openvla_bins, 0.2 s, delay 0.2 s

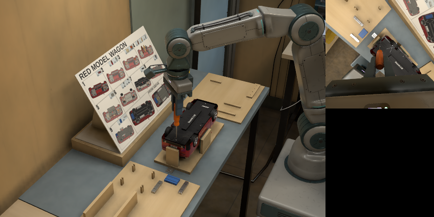R 44 2 1337, 1 82 57, -38 -52 76, 17. Camera 983, -2 -82 -57

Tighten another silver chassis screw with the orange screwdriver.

128 128 129 128 55 75 0
